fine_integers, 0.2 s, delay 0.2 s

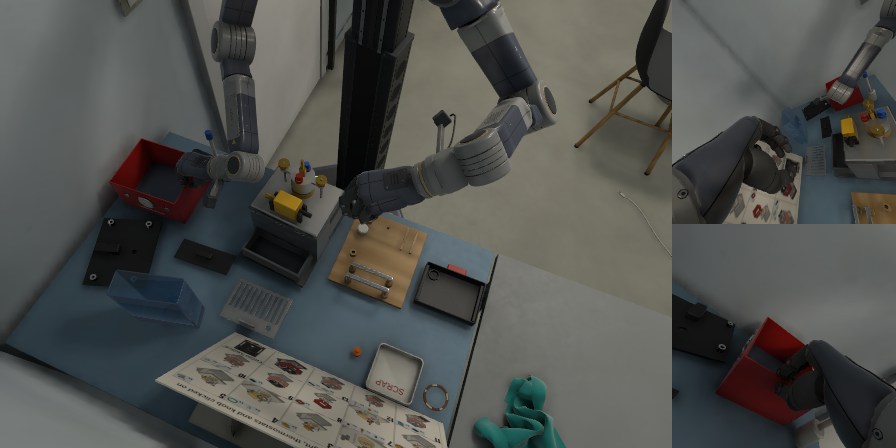R 481 -209 96, 6 -35 -93, 16 -92 36, 0, tips 15 40 123, 24 51 126, 6 52 125, -10 41 58, -21 40 53. L 459 271 381, 14 -22 -97, -55 79 -26, 19, tips 15 -30 124, 23 -64 125, 6 -64 126, -10 -40 66, -21 -39 59. Base. Camera 842 428 1068, -42 -23 -88, -53 85 4
48139,-20934,9614,27684,2388,441,0,1488,3982,12345,2418,5082,12571,631,5181,12517,-958,4107,5773,-2136,4034,5281,45916,27145,38134,-9082,29045,-3849,1949,1495,-2981,12413,2325,-6415,12519,627,-6444,12552,-978,-4022,6633,-2149,-3942,5936,0,0,0

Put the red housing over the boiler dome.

48117,-20872,9864,27669,2495,457,0,2183,8181,9569,1666,2714,11282,390,3056,11100,-1057,4195,5591,-2135,4125,5092,45880,27155,38142,-9079,29047,-3833,1967,1450,-2912,12421,2378,-6456,12518,663,-6446,12550,-982,-4056,6642,-2130,-3942,5939,6,-6,-2
